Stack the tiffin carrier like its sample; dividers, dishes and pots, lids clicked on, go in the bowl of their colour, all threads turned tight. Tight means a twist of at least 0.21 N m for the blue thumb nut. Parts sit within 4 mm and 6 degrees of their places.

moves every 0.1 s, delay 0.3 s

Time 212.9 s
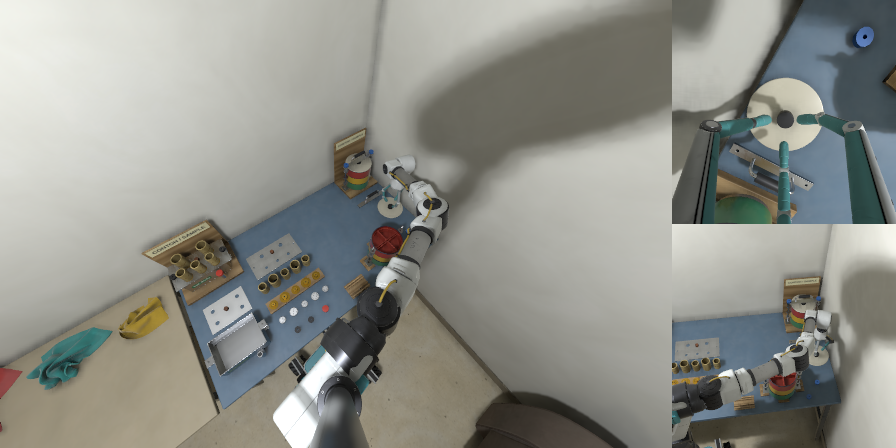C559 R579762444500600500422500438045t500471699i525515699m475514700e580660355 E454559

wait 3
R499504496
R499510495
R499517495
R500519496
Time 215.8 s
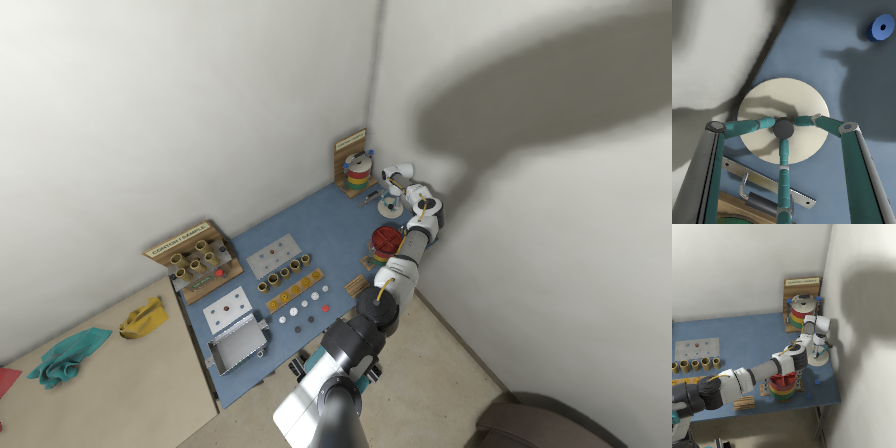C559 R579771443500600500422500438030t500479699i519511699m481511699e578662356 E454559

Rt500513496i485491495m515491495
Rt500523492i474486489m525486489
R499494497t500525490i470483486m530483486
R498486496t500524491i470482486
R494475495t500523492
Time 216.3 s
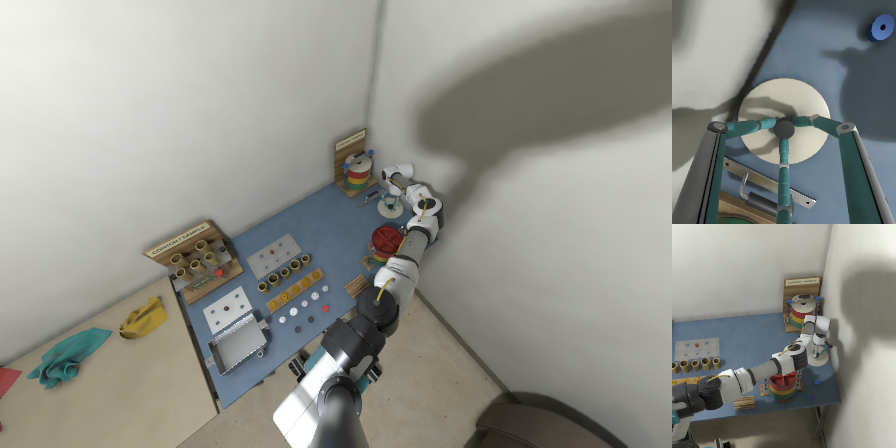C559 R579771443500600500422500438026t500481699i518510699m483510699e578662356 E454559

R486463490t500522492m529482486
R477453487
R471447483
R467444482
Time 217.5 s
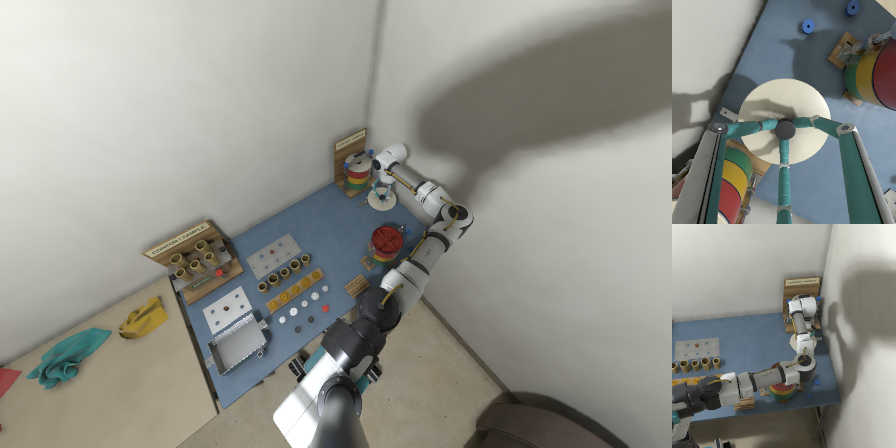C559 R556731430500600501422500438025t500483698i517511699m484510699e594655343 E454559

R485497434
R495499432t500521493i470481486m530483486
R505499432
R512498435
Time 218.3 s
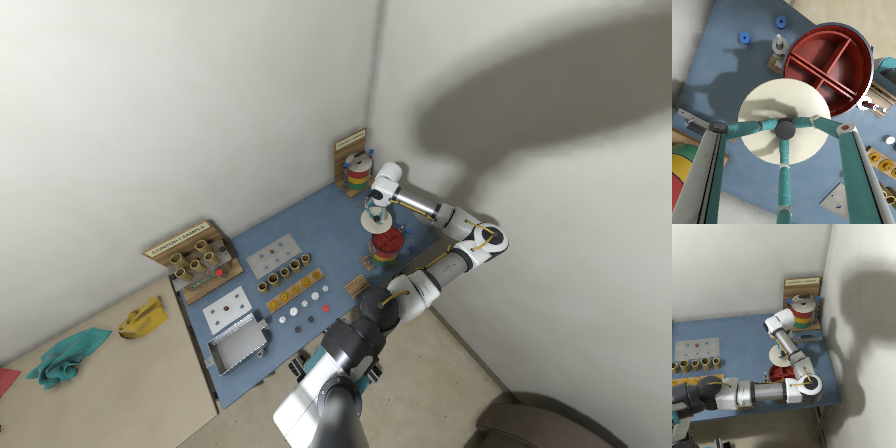C559 R549726389500600501422501438025t500482698i517511699m484510699e612651318 E454559

R520502467
R515501477
R508499487
hold
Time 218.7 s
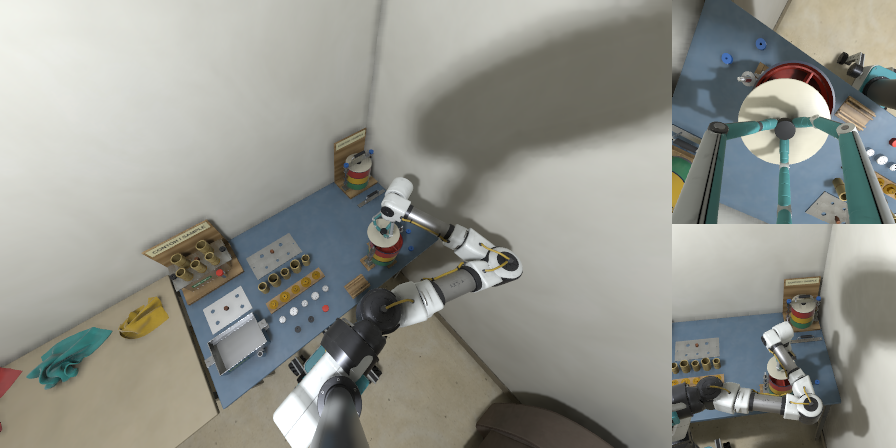C559 R556727374500600501422500438025t500482698i517511699m484510699e618660304 E454559

hold
hold
hold
hold
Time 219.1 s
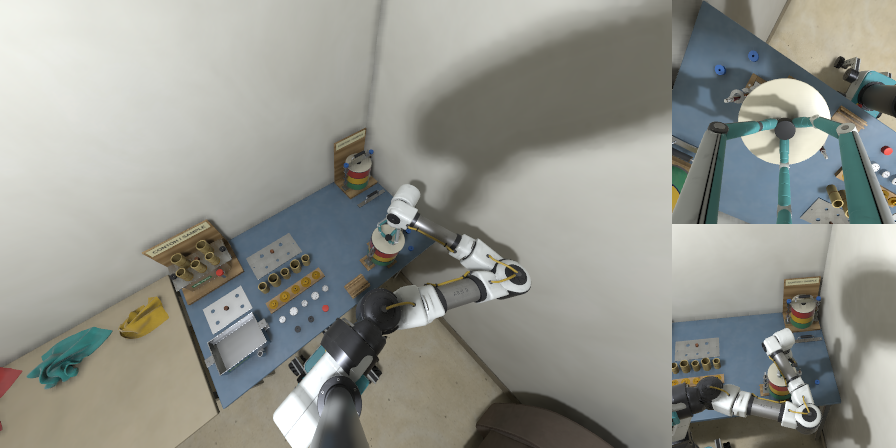C559 R559727370500600500422500438025t500482698i517511699m484510699e619660300 E454559

R499499500
R498499501
hold
R499499501
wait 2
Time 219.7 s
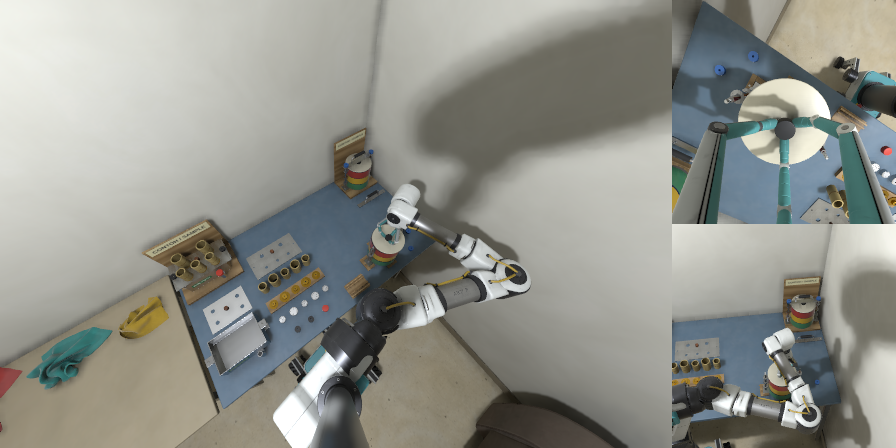C559 R559728370500600500422500438025t500482698i517511699m484510699e619660300 E454559

hold
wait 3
R499503501
R499507503
R499509503
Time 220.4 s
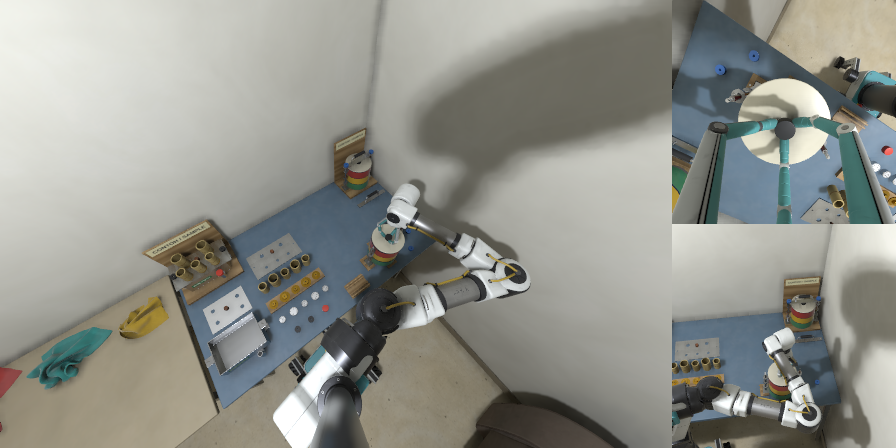C559 R559728371500600500422500438025t500482698i517511699m484510699e619660300 E454559

R499508502
R499507500e500504501
R499505500
R499503499
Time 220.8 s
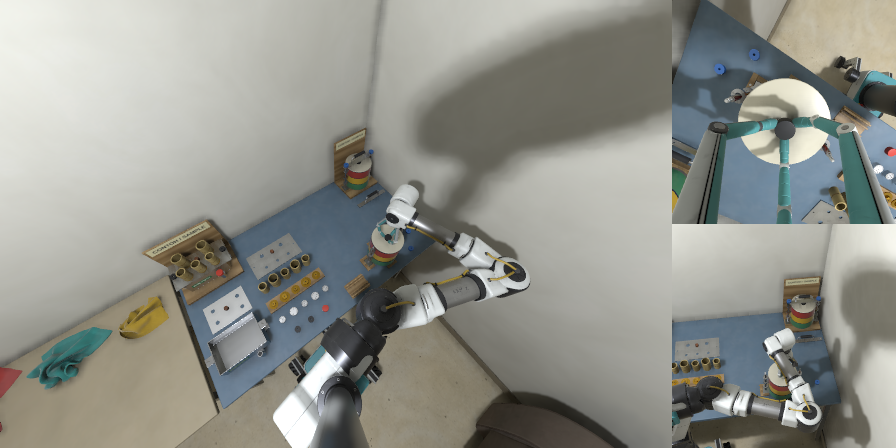C559 R559731372500600500422500438025t500482698i517511699m484510699e619660301 E454559

hold
R499499499
hold
hold
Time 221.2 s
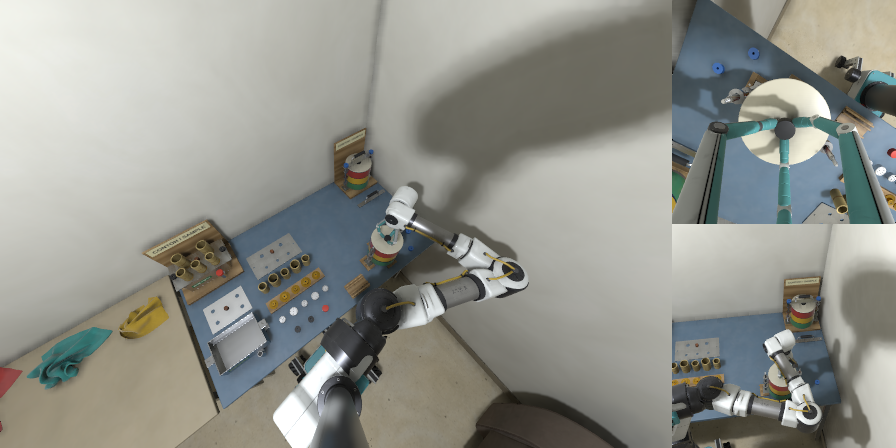C559 R559733372500600500422500438025t500482698i517511699m484510699e618661301 E454559

Rt500511497i484490494m516491494
R499499499t500499500i500500501m500500501
Ri501500500m499500500
Rt500499500i501501500m499501500
Rt500499499i501501499m499501499
Rt500498500i502501500m498501500
Rt500494500i505503500m494503500
Rt500494501i506503500m493504500
Ri506503501m493504501
Ri504502501
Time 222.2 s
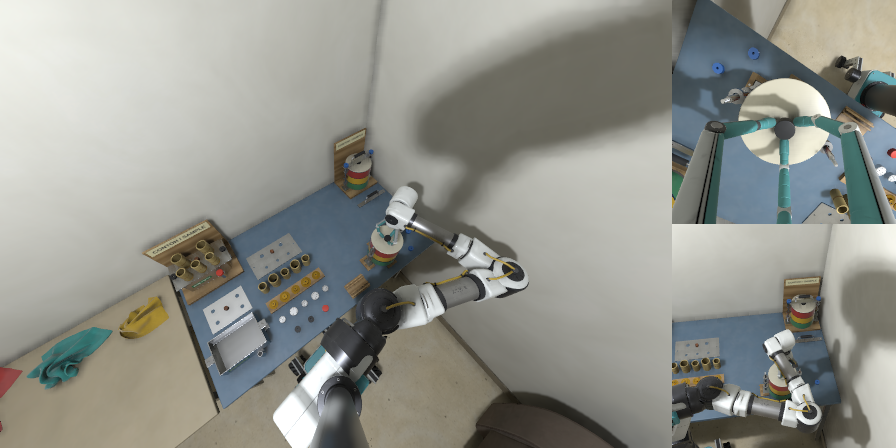C559 R559733372500600500422500438032t500478698i520512699m481511699e619661301 E454559

R499496499i503501501m498500501
R499492499t500499500m499500500
R499485500i500499500m501499500
R499478500i498499500
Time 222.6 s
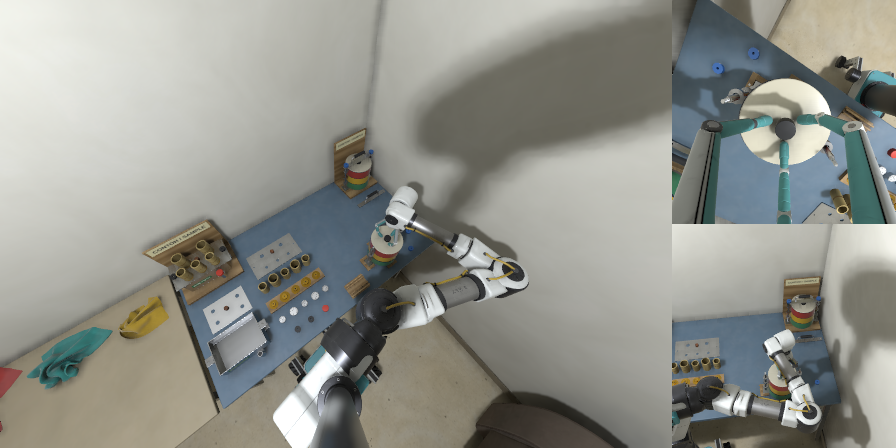C559 R559732372500600500422500438045t500473699i525515699m475515700e619661301 E454559

R499476499i497499500m502499500
R499478499e499502503
R499484499
hold
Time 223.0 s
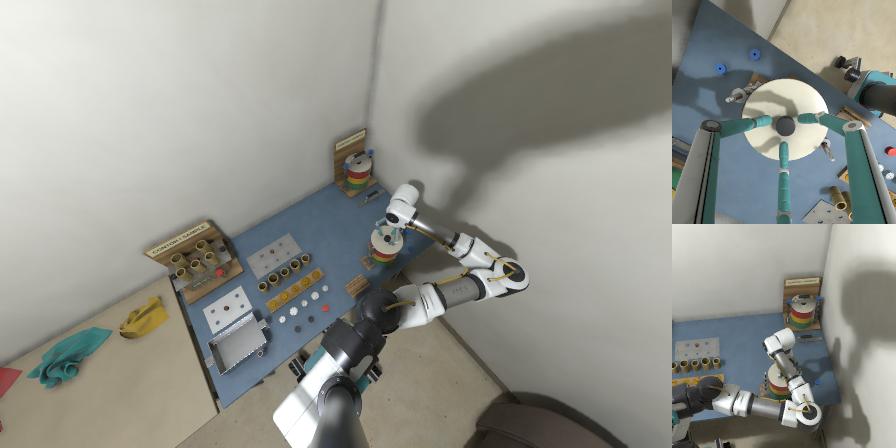C559 R559728372500600500422500438045t500472699i526515700m475514700e618660302 E454559

hold
R499498499
hold
hold
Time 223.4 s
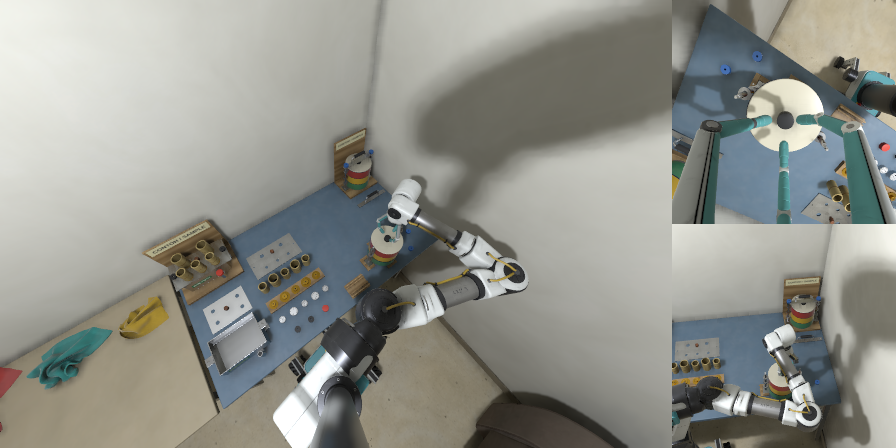C559 R559723372500600500422500438043t500472699i524514700m476514700e618660302 E454559

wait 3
R499493499t500501500i498498499m502499499
R499488499t500507498i490494497m510494497
R499485499t500501500i498499500m502499500
R499486499t500505499i494497499m506497499e500493501
R499490499t500498501i504502501m496503501e500494501
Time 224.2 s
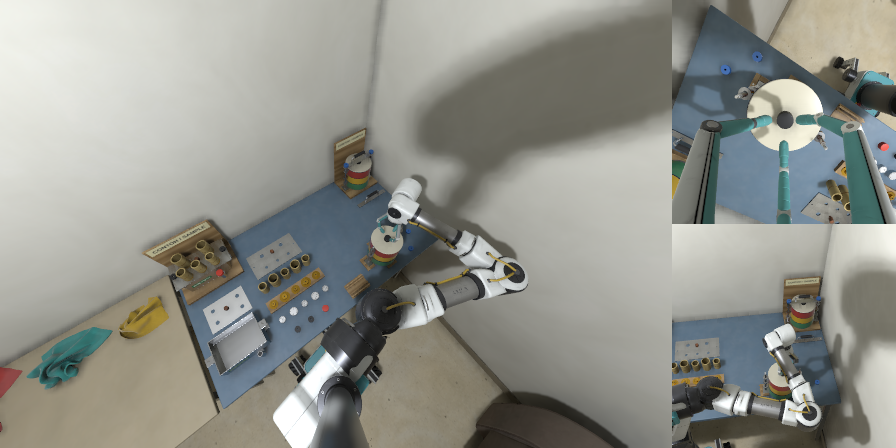C559 R559721372500600500422500438036t500475699i521512699m479512698e618660302 E454559

Rm497502501e500495501
hold
hold
hold
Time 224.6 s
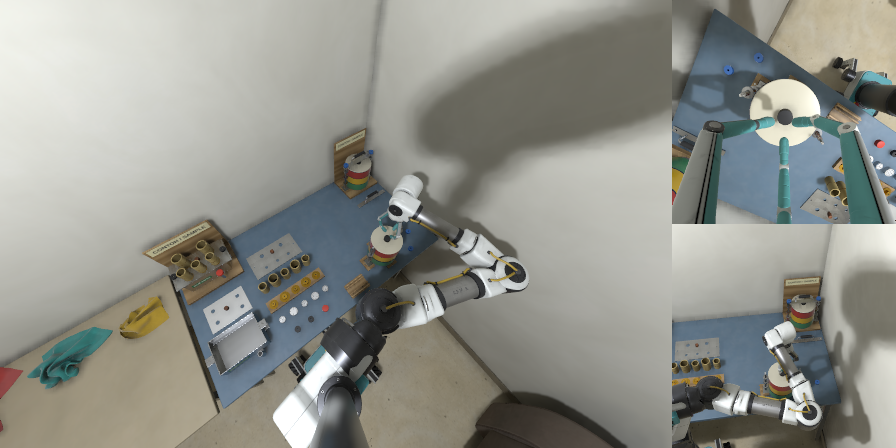C559 R559718372500600500422500438035t500475699i520512699m479512699e618659303 E454559

B500499500
B498492500
B494478500
B491464500
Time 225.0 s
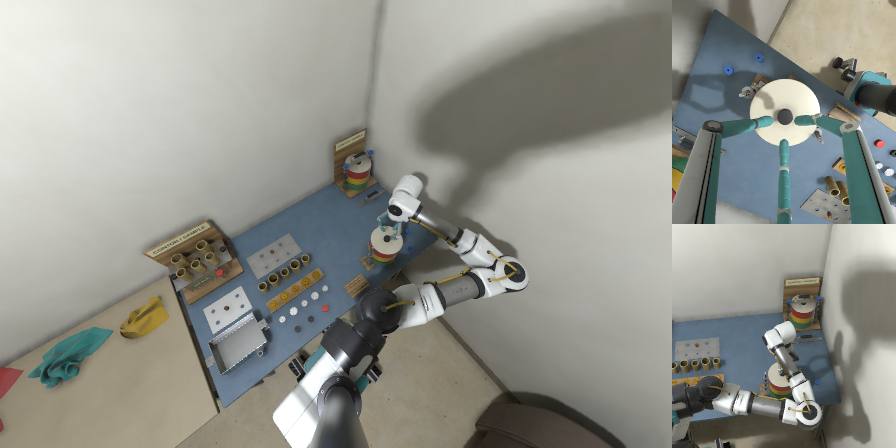C559 R559719372500600500422500438037t500475699i522512699m478513699e618659303 E454559

B489456499
B489457499
B491466500
B495482500
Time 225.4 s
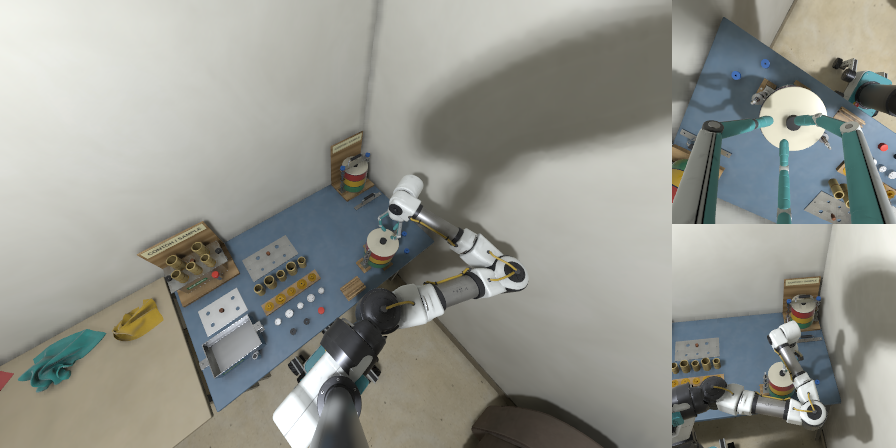C558 R561718375500600500422500438037t500475699i522512699m478513699e621660306 E454559

hold
hold
hold
hold
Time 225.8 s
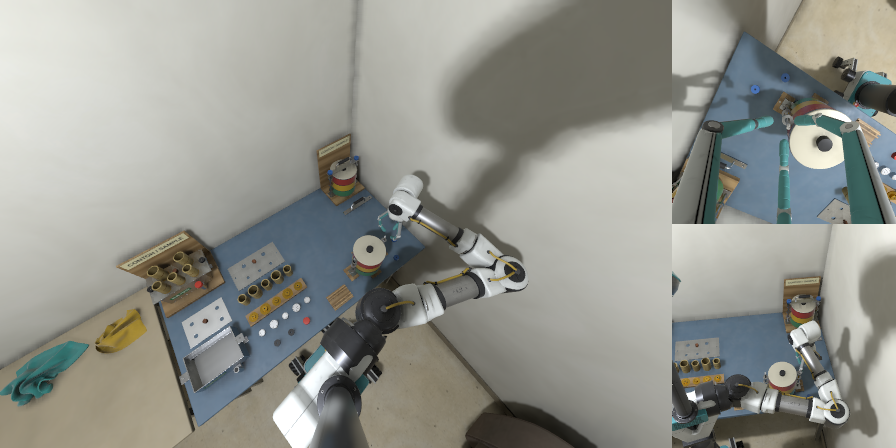C559 R556720369499600499422499438038t500474699i522512699m478513699e614659298 E454559

hold
hold
hold
hold
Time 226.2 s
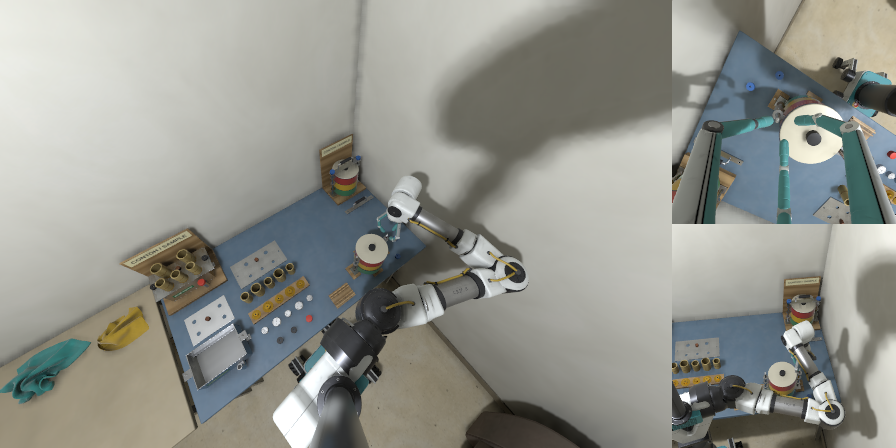C559 R558718372500600500422500438038t500474699i522512699m478513699e619659304 E454559

hold
hold
hold
hold
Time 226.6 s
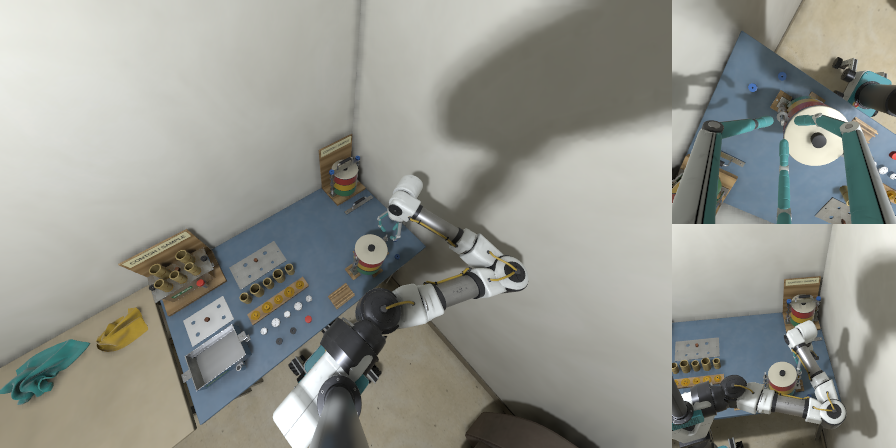C559 R558719372500600500422500438038t500474699i522512699m478513699e618659303 E454559

R496499509500506500500
R492499520500512500500
R487499537500521500500
R483499549500528500500e482495547
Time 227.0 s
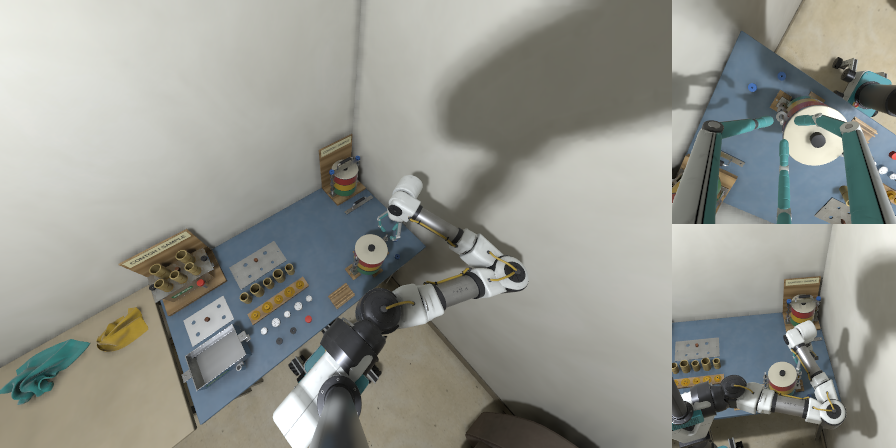C559 R558719373500600500421500439038t500474699i522512699m478513699e618659303 E454559

R480499558500534500500e476497555
R478499562500536500500
R477499563501537499500
R478499563501537499500
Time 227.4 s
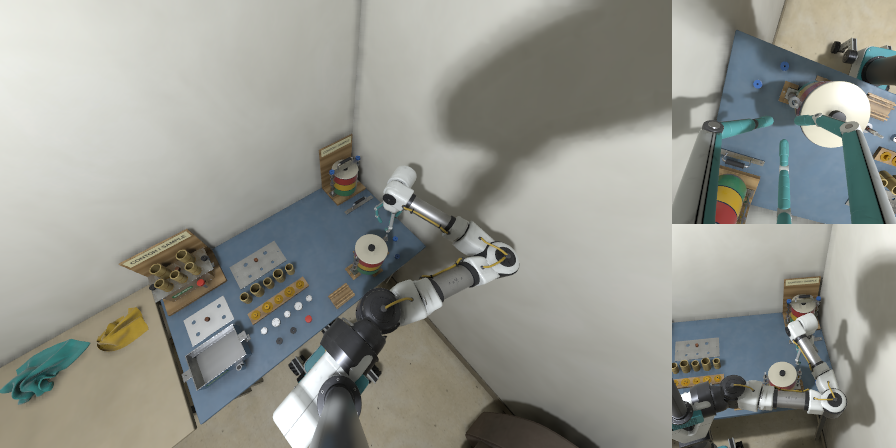C559 R554719388500600499406499465038t500474699i522512699m478513699e613657318 E454559

R478501563501537499500
R478504562501537500500
R479512560501536500500
R480521557501534500500
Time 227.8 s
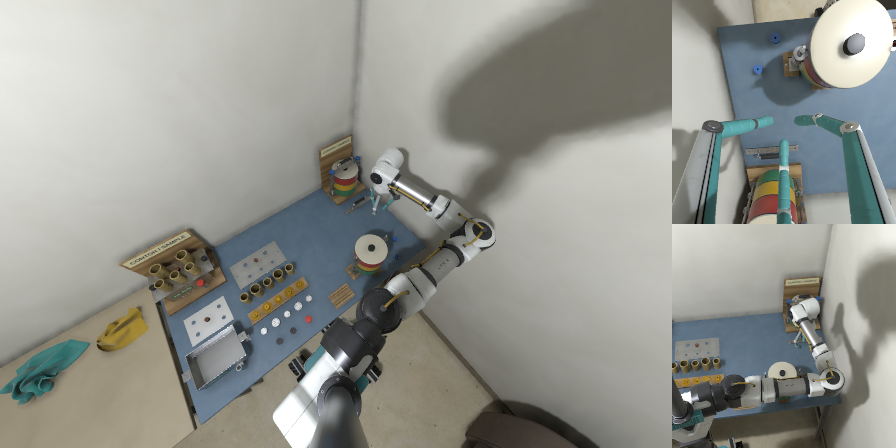C559 R546719409500600499400500508038t500474699i522512699m478513699e601656336 E454559

R483533551501530499500
R485542545502527499500
R487549539502524499500
R488551536502522500500
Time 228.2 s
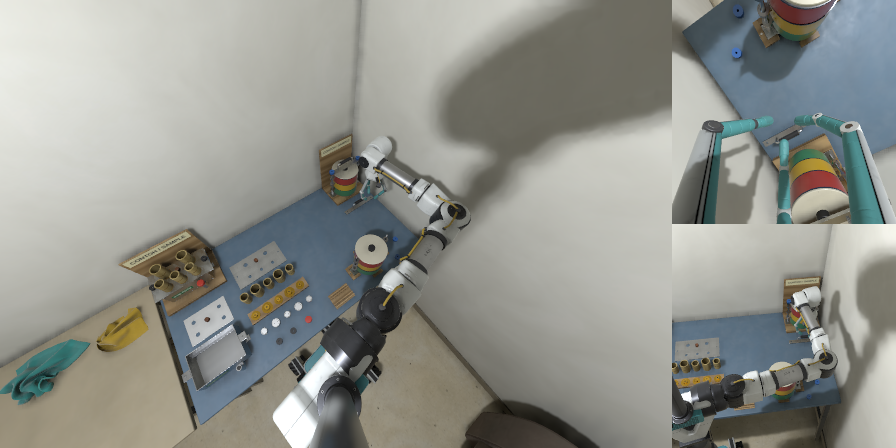C559 R539726430500600498412501547038t500475699i522512699m478513699e586655351 E454559

R489551534501521500500
R489548531501519500500e454513523
R491539524501515500500e459512519
R494527517502511500500
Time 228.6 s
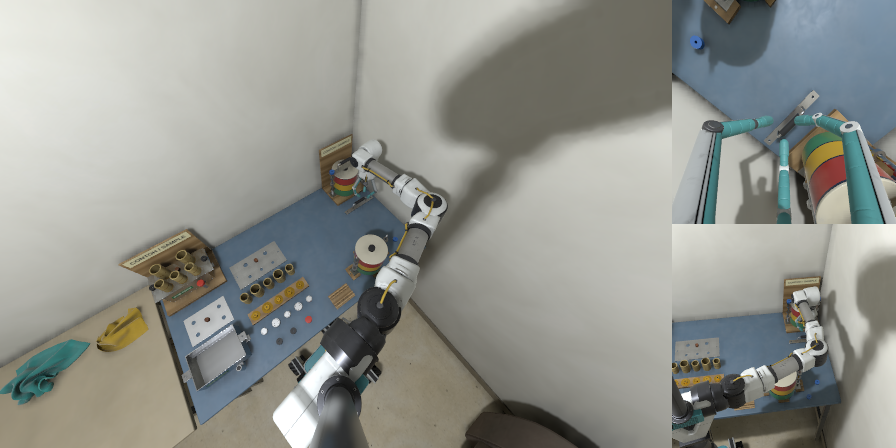C559 R535743443500600499428501570038t500474699i522512699m478513699e573659360 E454559

R497513508
R499505502
hold
hold
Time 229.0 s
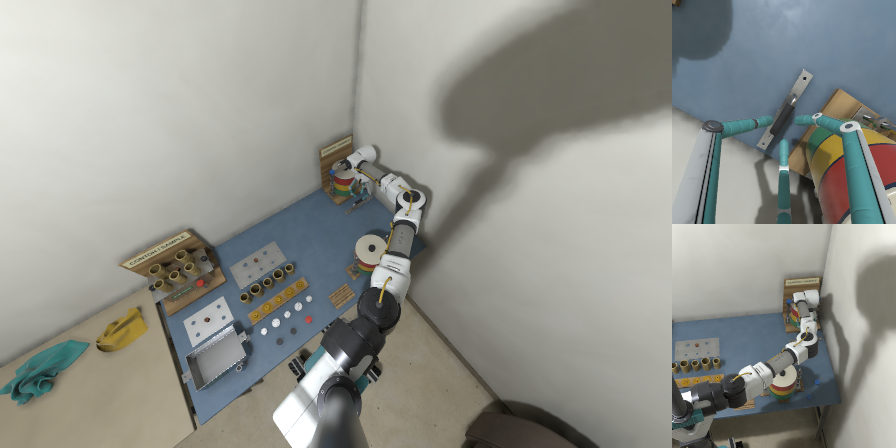C559 R533755450500600499440501580038t500474699i522512699m478513699e563661364 E454559

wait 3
R501497497
hold
R501497497
hold
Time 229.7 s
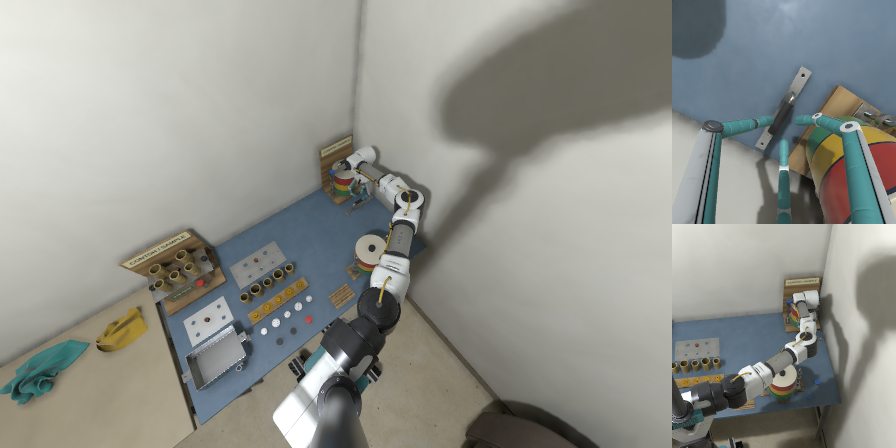C559 R533755451500600500440500580038t500474699i522512699m478513699e562662364 E454559

hold
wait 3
R500504497
R500511497500501500500
R500518497
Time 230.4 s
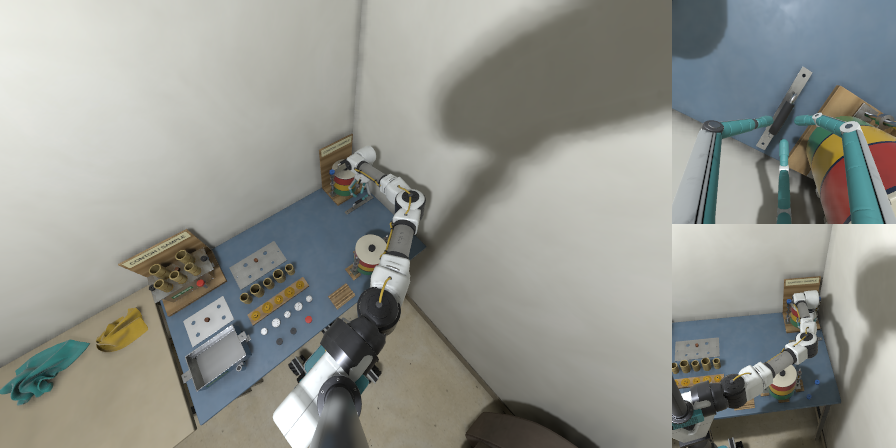C559 R533755451500600500440500580038t500474699i522512699m478513699e563661364 E454559

R500520498
R500519498
R500515498
hold
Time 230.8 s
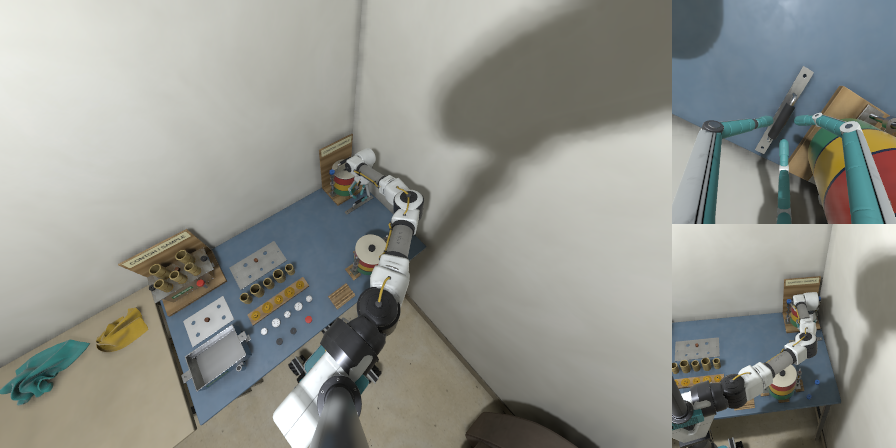C559 R533760450500600500441500580038t500474699i522512699m478513699e561663365 E454559

R500503498
hold
hold
hold
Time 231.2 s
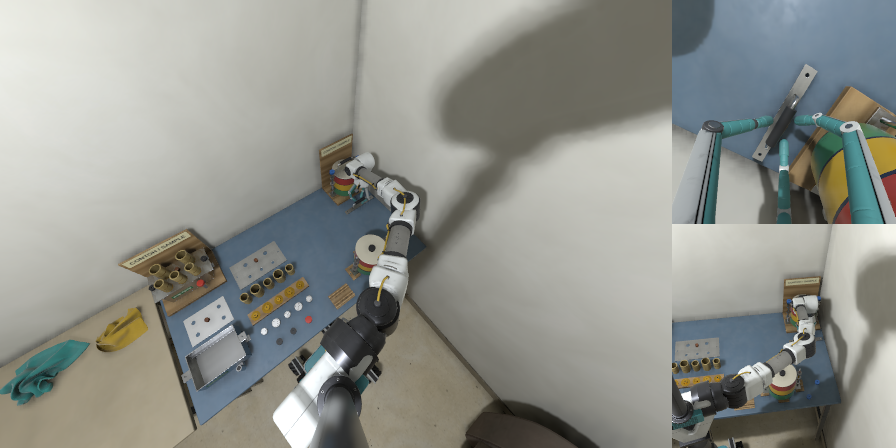C559 R533765450500600500441500580038t500474699i522512699m478513699e560665365 E454559

Rt500502500i498499500m502499500
Rt500504500i497498500m504497500
Ri497498500
Rt500504500i497498500m504498500
Rt500504500i497498500m504498500
Rt500504500i497498500m504498500
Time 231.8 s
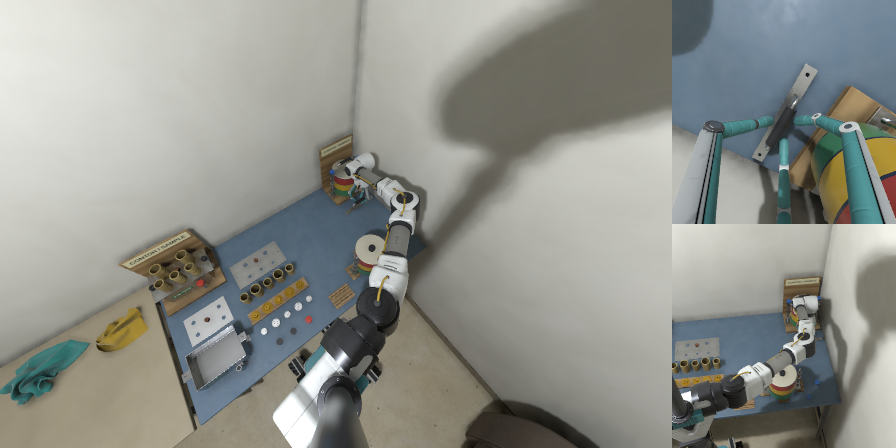C559 R533765451500600500441500580032t500478699i519511699m481511699e560665365 E454559

Rt500498500i497498500m504497500
Rt500498500i496498500m504497500
Rm505497500
Ri496498500m505497500
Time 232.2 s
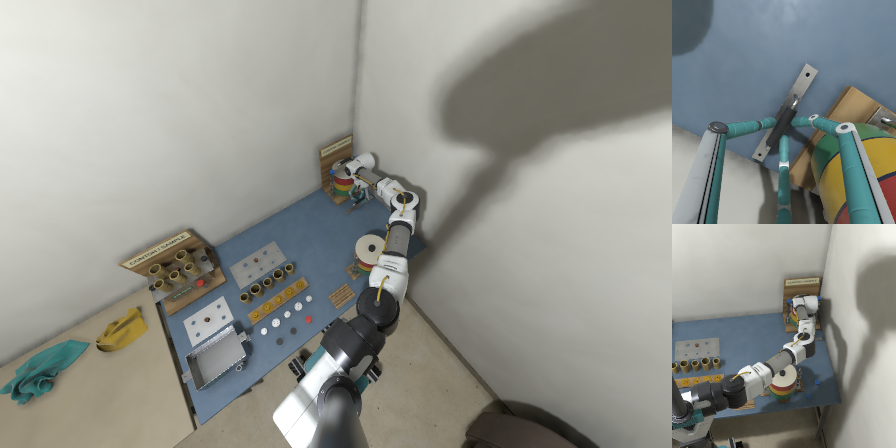C559 R533765451500600500441500580024t500480699i516509699m485509700e560665365 E454559

Ri496498500m505497499
Rm505496499
Ri496497500m505496499
Ri496497500
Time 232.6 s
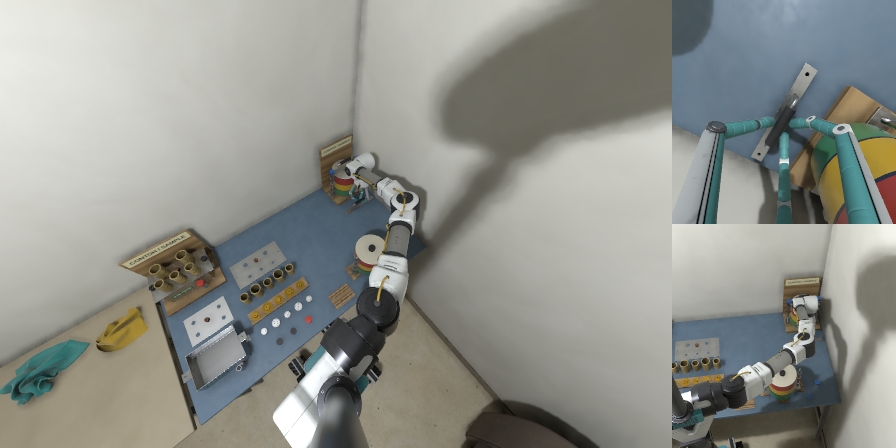C559 R533765451500600500441500580019t500478700i512507699m490507700e560665365 E454559

Rt500501500i496497500m505496500
Ri496497500
Ri495497500
Ri498498499m503497498
